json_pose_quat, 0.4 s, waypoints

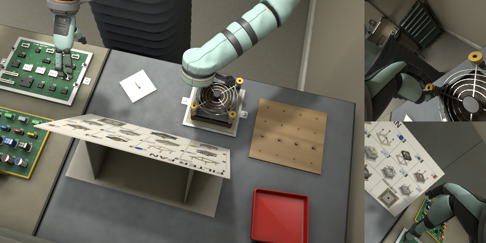R 463 15 244, 0 0 -100, 100 0 0, 81, tips 13 -10 103, 18 89 104, 3 90 105. L 338 300 100, 0 0 -100, 98 18 0, 13, tips 13 -26 104, 21 -51 105, 5 -51 106. Base. Camera 843 374 933, -38 -10 -92, -25 97 0
{"right": {"position": [0.463, 0.015, 0.244], "rotation": [0.000, -0.708, -0.706, 0.001], "gripper": 0.081, "thumb": [0.013, -0.010, 0.103], "index": [0.018, 0.089, 0.104], "middle": [0.003, 0.090, 0.105]}, "left": {"position": [0.338, 0.300, 0.100], "rotation": [0.001, -0.640, -0.768, -0.001], "gripper": 0.013, "thumb": [0.013, -0.026, 0.104], "index": [0.021, -0.051, 0.105], "middle": [0.005, -0.051, 0.106]}, "base": [0.000, 0.000, 0.000]}

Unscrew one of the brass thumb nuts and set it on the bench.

{"right": {"position": [0.462, 0.015, 0.245]}, "left": {"position": [0.338, 0.301, 0.101], "rotation": [0.001, -0.246, -0.969, 0.000], "gripper": 0.000, "thumb": [0.014, -0.041, 0.100], "index": [0.019, -0.043, 0.103], "middle": [0.004, -0.043, 0.103]}}
